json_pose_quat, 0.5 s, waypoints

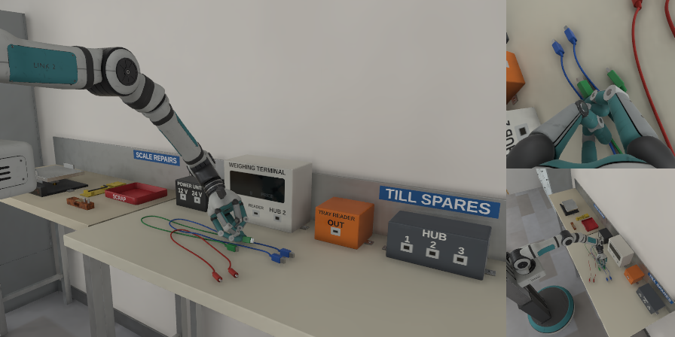R 687 -177 21, -17 -65 -74, 19 72 -67, 17, tips 0 30 95, -4 2 129, 7 3 140, -10 5 145, 16 6 113. Base. Camera -189 -672 438, 87 45 -21, 46 -89 0
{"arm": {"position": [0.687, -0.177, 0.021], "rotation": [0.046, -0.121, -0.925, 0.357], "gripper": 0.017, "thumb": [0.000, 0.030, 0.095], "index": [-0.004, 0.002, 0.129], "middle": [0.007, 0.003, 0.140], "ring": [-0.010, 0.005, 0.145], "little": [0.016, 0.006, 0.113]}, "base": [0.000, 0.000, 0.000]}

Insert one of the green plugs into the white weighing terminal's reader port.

{"arm": {"position": [0.687, -0.177, 0.033], "gripper": 0.002, "thumb": [0.000, 0.028, 0.101], "index": [-0.016, 0.006, 0.115], "middle": [-0.010, -0.004, 0.128], "ring": [0.002, 0.000, 0.139], "little": [0.019, 0.006, 0.110]}, "base": [-0.001, 0.000, 0.000]}
